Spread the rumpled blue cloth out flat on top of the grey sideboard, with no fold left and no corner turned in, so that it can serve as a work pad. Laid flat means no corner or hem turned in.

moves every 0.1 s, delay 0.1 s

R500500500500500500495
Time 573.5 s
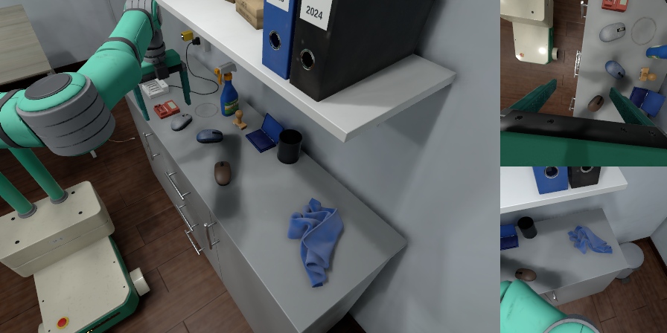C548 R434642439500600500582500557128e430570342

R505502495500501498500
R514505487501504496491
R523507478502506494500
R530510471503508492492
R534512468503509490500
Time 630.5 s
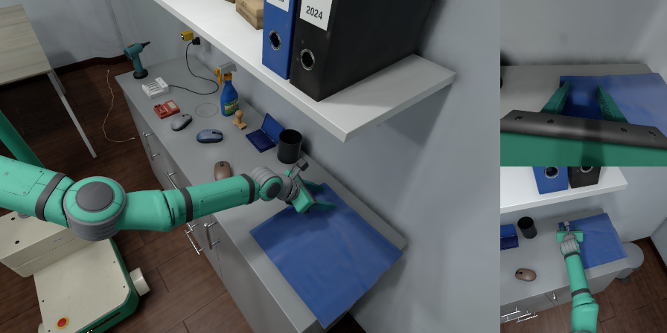C548 R560692394573562530539500408064e423622334

R488502527499493502500
R489502524499494502500
R491503518500496502500
R495503510
R497502504500499501500
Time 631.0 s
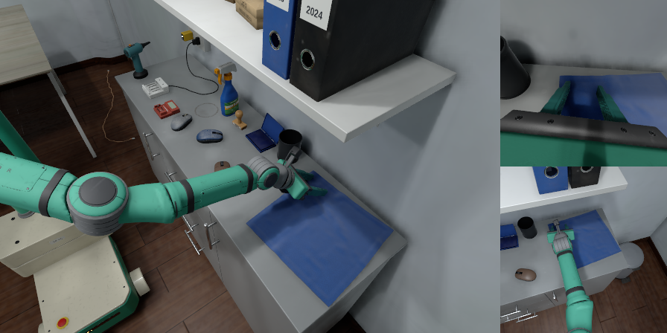C548 R555693406568564537548500412064e424622337

hold
hold
hold
R498491499
R497479497499499501506
R492473488498499502500
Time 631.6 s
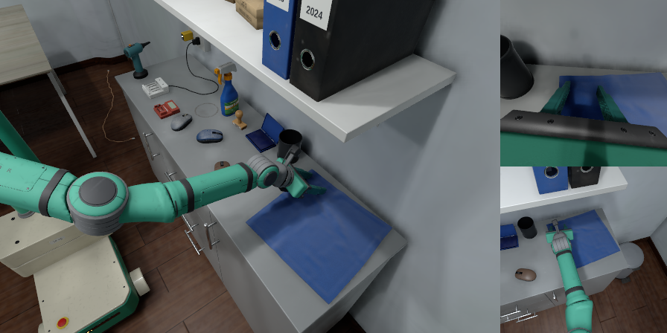C548 R554688406567564537548500412070e424620334

R485474479497499503509
R479476470497499504500
R475478465496499505509
R473480461495499506500
R472480461495498506510e489477459
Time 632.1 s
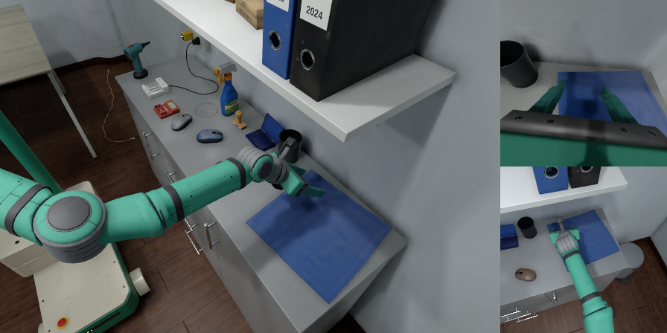C548 R545677392563570533549497413088e420611312

R472481461495498506500
R472481461495498506509
R472481462495498506500
R472480461495498506509
R472480461495499506500
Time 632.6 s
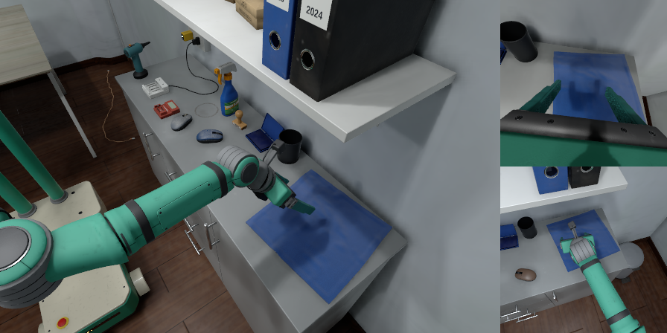C548 R530666371555578528552494415116e412600292

R473480461496499506508
R474481463496498506500
R475482466496498506504
R480485473496499505500
R486490480497499503500
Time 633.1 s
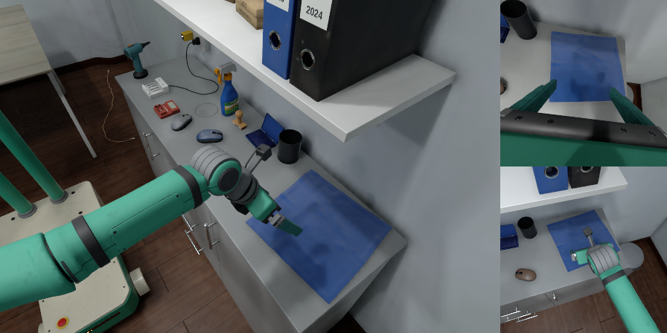C548 R516656351547585523555492417128e403590279

R492495490
hold
R500500500500500501500
hold
R500501501500500501494
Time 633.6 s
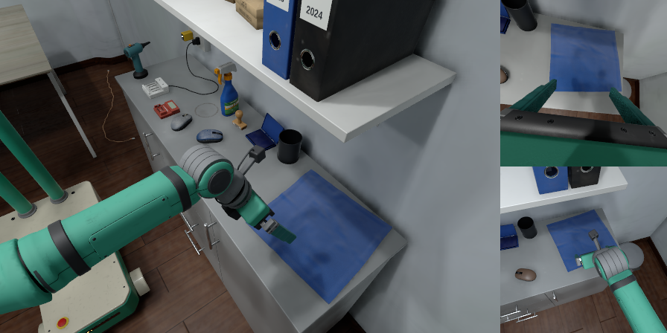C548 R513654348545587521555491417128e402588277

R501511506500499501500
R503523512500497502489
R504534518500496504500
R505540521501495504490
R505544523501494504500
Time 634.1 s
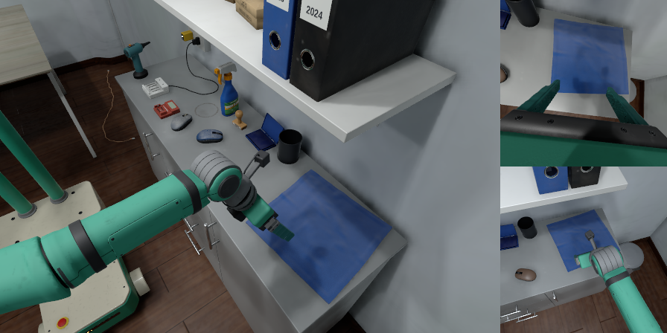C548 R515666354540588524559494420102e407596284

R504543521501494504494
R503538518501495504500
R503532513500497503500
R502525508
R501521504500499500500
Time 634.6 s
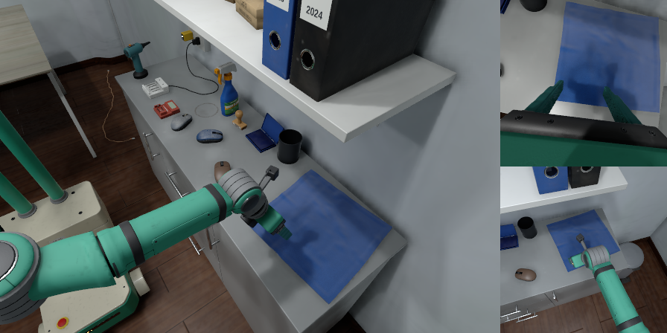C548 R517686363532591528566500425096e413606294

R500518501
R500516501
R500509500
R500503501500500500500
hold
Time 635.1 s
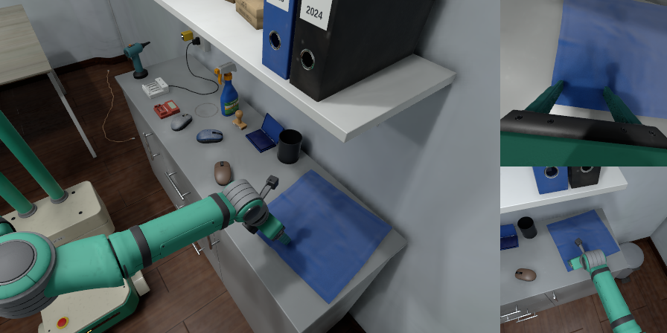C548 R517694363532591528567500426096e412610296

R500502501
R499502501
R493502504500502500500
R487502508500504500500
R483502509500505500500
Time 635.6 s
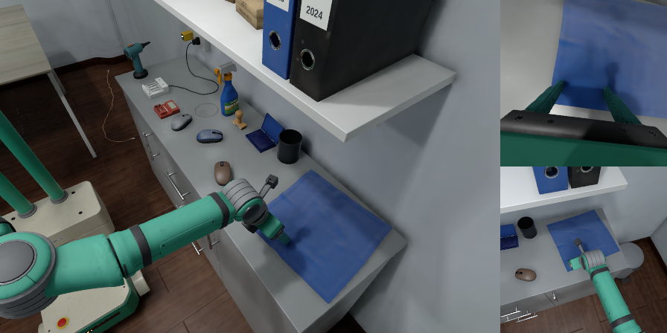C548 R515694365532591528565500424096e412610294

R483502509500505501500
R484502509500504501500
R486502508500503500500
R491502507
R497502501500501501500
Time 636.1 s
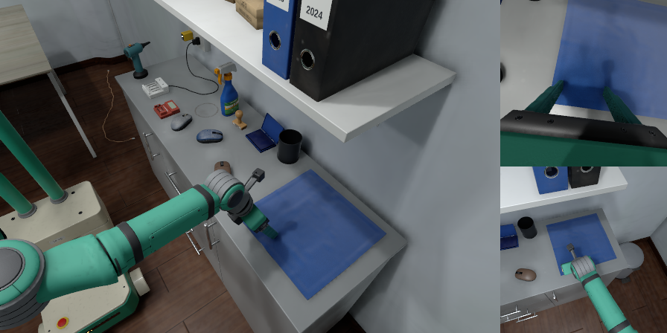C548 R507694370535590525560500420096e410609291

hold
hold
R500490497
R499477495499500500505
R498467490500501499500
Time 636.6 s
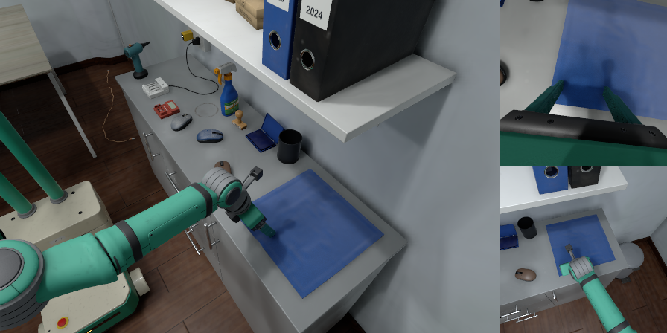C548 R507691369534591525559500419096e410606290

R495465484500501498511
R493462477499501497500
R492460472499501497508
R491460467499501497500
R491460467499501497507
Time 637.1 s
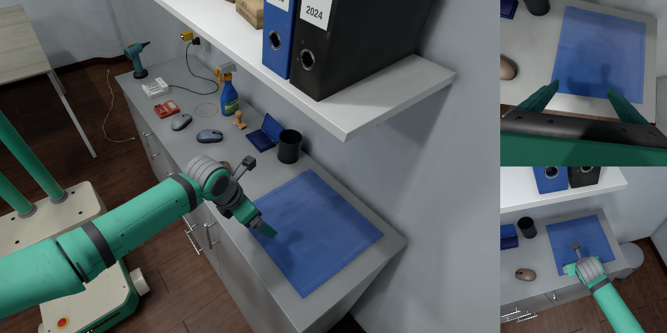C548 R504671357539589523557496418117e401594277

R492461469500501497500
R492465471500501497504
R494472476499501497500
R496480483
R498489491
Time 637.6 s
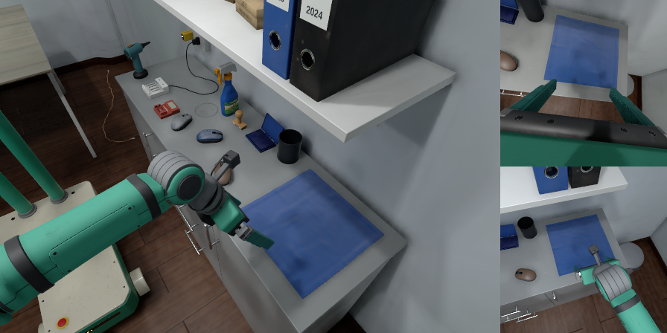C548 R500652343545587521555491417128e391585267

hold
hold
hold
hold
hold
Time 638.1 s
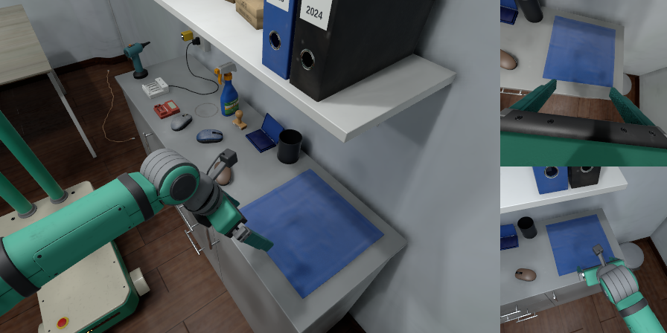C548 R500651341545587521556491417128e391585267

hold
hold
hold
hold
hold
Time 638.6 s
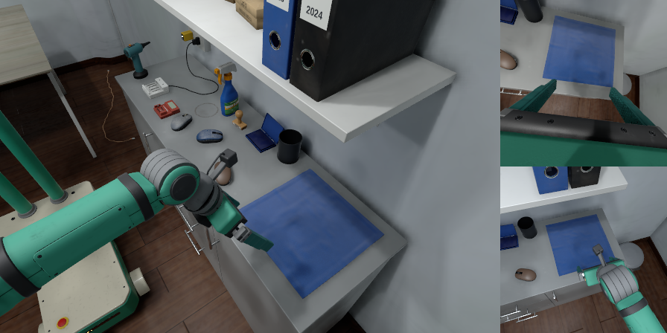C548 R500651341545587521555491417128e391585267

done
